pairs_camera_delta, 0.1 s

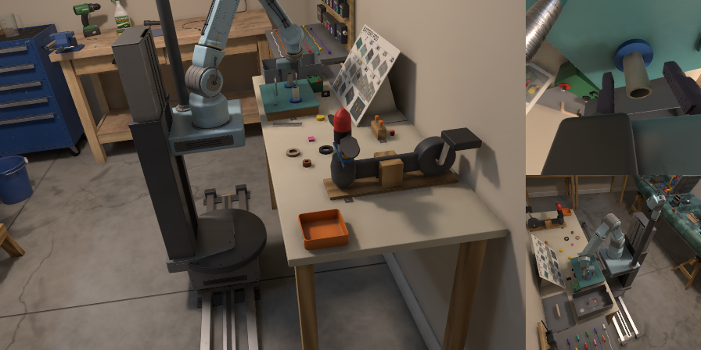R 144 -428 1870, 12 74 66, -99 5 12, 59. Base. Camera 1539, -11 -85 -52

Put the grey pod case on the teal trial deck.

position x=+10 y=-38 z=-14 rotation rx=-1.8 ry=-2.0 rz=-1.2 grip=+3 | base forward=+0 left=+0 turn_left=+0.0
